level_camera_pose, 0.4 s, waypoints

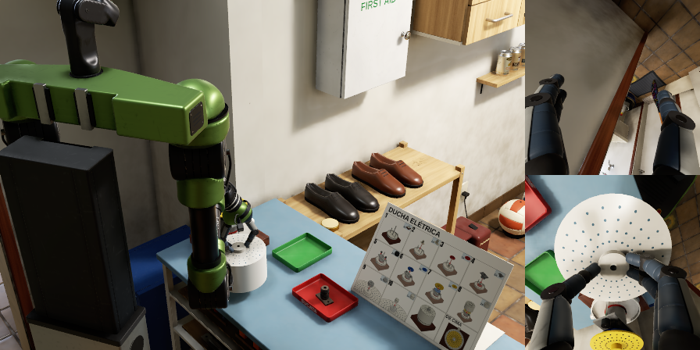R -93 1111 1539, 0 100 0, -97 0 -25, 34, tips 0 -25 145, 12 26 146, -12 26 146. L -855 1017 1924, -21 88 43, -37 33 -87, 126, tips 0 75 145, 12 -74 147, -12 -74 147. Base. Camera 2129, -1 49 87, 100 2 0
R477778635500600500403500475034t500500500i500500500m500500500 L286754731479588543463533413126t500500500i500500500m500500500 B500500500

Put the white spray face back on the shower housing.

R475754643503600505407505464019t500515495i500489497m500487497
